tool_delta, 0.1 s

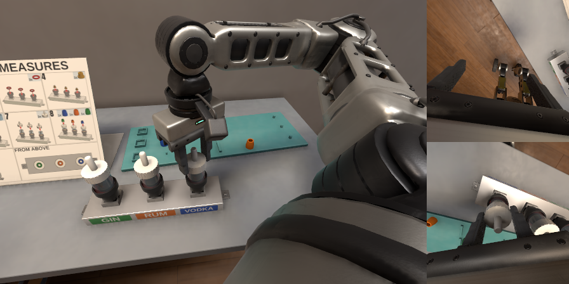R -36 271 258, 0 100 0, -75 0 -66, 44. L -473 105 10, 0 100 0, 68 0 74, 110. Base. Head -47 41. Camera 1284, 0 65 76, 100 0 0

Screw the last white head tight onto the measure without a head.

R500500500500500523492 L500500500 B500500500
